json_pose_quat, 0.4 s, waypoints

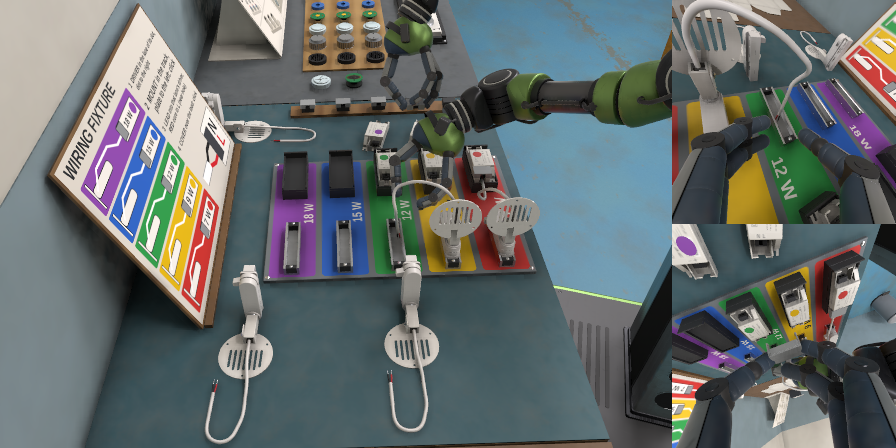R 514 30 150, -24 57 -79, -97 -15 20, 15, tips 0 -18 145, 12 24 146, -12 3 140. L 472 209 76, 23 77 -59, 97 -15 18, 30, tips 0 24 146, 12 -23 147, -12 -23 146. Base. Camera 331 999 764, 24 -68 -69, -95 -31 -3
{"right": {"position": [0.514, 0.030, 0.150], "rotation": [0.134, -0.696, 0.640, 0.298], "gripper": 0.015, "thumb": [0.000, -0.018, 0.145], "index": [0.012, 0.024, 0.146], "middle": [-0.012, 0.003, 0.140]}, "left": {"position": [0.472, 0.209, 0.076], "rotation": [0.227, -0.650, -0.611, -0.391], "gripper": 0.030, "thumb": [0.000, 0.024, 0.146], "index": [0.012, -0.023, 0.147], "middle": [-0.012, -0.023, 0.146]}, "base": [0.000, 0.000, 0.000]}

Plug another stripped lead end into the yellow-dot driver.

{"right": {"gripper": 0.000, "thumb": [0.000, 0.000, 0.138], "index": [0.012, -0.004, 0.135]}, "left": {"position": [0.471, 0.228, 0.070], "rotation": [0.347, -0.651, -0.506, -0.447], "thumb": [0.000, 0.024, 0.145]}}
